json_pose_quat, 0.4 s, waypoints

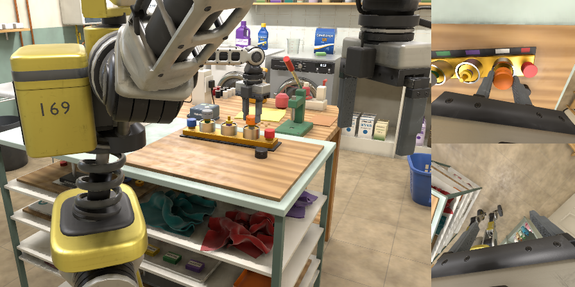R 341 -317 314, 0 0 -100, 0 -100 0, 110. L 508 448 107, 0 0 -100, 50 -87 0, 39. Base. Camera -26 -730 482, 31 89 -34, 95 -33 0
{"right": {"position": [0.341, -0.317, 0.314], "rotation": [0.000, -1.000, 0.000, 0.000], "gripper": 0.110}, "left": {"position": [0.508, 0.448, 0.107], "rotation": [0.001, 0.967, 0.256, 0.000], "gripper": 0.039}, "base": [0.000, 0.000, 0.000]}

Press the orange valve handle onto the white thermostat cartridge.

{"right": {"position": [0.342, -0.316, 0.315]}, "left": {"position": [0.508, 0.449, 0.107], "rotation": [0.002, 0.966, 0.258, -0.001], "gripper": 0.058}}
